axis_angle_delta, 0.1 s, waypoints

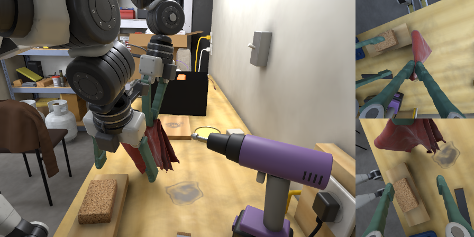R 560 -124 1010, 0 38 -93, 97 -24 -10, 110. L 601 -5 1071, -16 -14 -98, 43 88 -20, 2. Camera 662 -543 1309, 2 92 -39, 100 -2 2

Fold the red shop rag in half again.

right position: 0.0 0.0 0.0; rotation: 0.69 -0.38 0.62 0.7
left position: -0.3 -1.3 -0.5; rotation: -0.77 0.02 0.64 5.1; gripper: 0.0
